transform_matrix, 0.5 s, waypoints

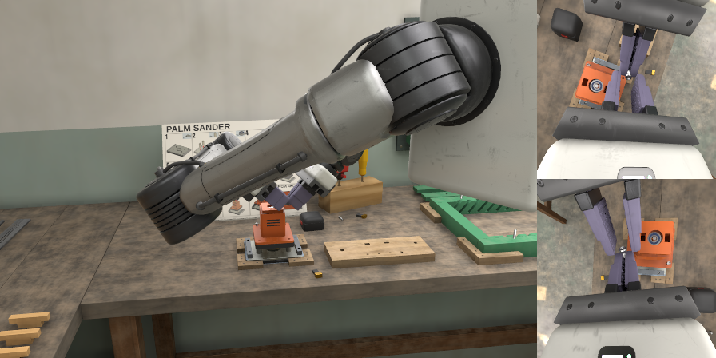R 478 -21 153, 31 64 -70, 90 -44 0, 2. L 495 14 163, -31 -63 -71, -90 44 0, 20. Base. Camera -254 717 564, 70 -63 -32, -67 -74 -2
right matrix: 0.309 0.900 0.309 0.478 0.632 -0.437 0.640 -0.021 0.710 -0.002 -0.704 0.153; gripper: 0.002
left matrix: -0.313 -0.900 -0.305 0.495 -0.641 0.437 -0.631 0.014 0.701 -0.002 -0.713 0.163; gripper: 0.020
base: 0.000 0.000 0.000

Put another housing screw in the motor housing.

right matrix: 0.309 0.900 0.309 0.477 0.632 -0.437 0.640 -0.021 0.710 -0.003 -0.704 0.153; gripper: 0.017
left matrix: -0.313 -0.899 -0.305 0.495 -0.641 0.437 -0.631 0.014 0.701 -0.002 -0.713 0.163; gripper: 0.000
